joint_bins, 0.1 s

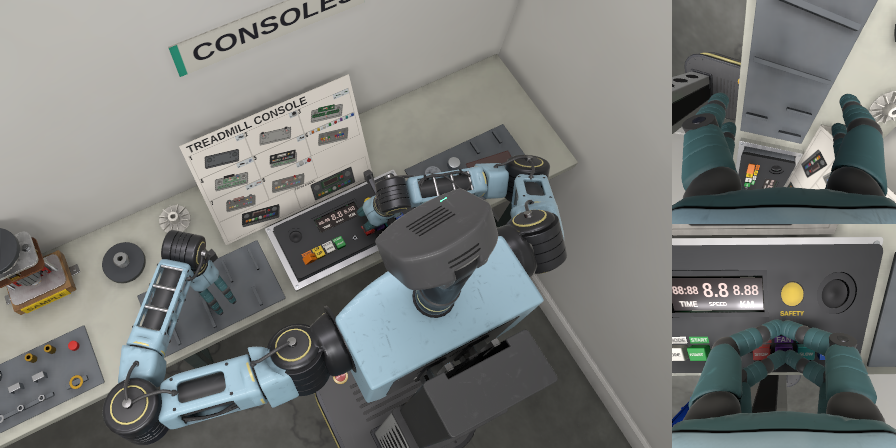R joints 42 37 -70 126 39 -98 166, 368 -89 60, 23 0 -97, 1 -100 0, 0, tips 19 -6 126, 19 3 123, -19 6 123, -19 -4 123. L joints 69 86 -79 125 -97 83 55, 368 344 129, 0 0 -100, 96 28 0, 112, tips 19 66 131, 19 -66 131, -19 -66 131, -19 66 131. Torso joints 677. Base. Camera -118 263 1435, 34 -17 -92, -45 -89 0

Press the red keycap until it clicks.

126 138 131 133 131 132 124 0 128 123 131 128 134 132 128 135 132 128 121 132 128 128 128 128 128 128 128 255 128 128 128 128 128 128 128 128 128 128 128 128 128 128 128 128
